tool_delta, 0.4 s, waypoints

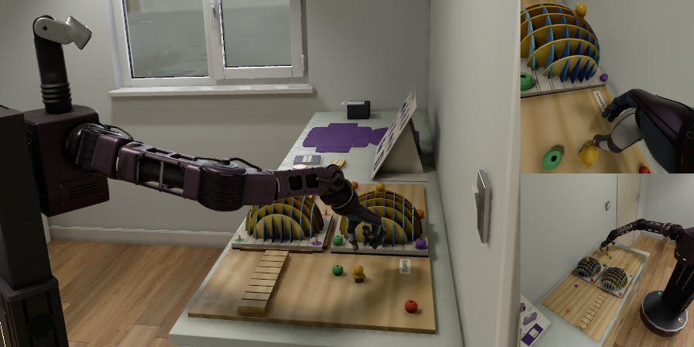R 209 592 1299, 0 100 0, 96 0 29, 31, tips 13 18 104, 18 61 105, 4 61 105, -8 32 49, -18 32 46. Base. Camera 683, -2 30 95, 100 6 0

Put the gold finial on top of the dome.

R480473533500500500500t499499500i500500500m500500500r500500500l500500500 B500500500
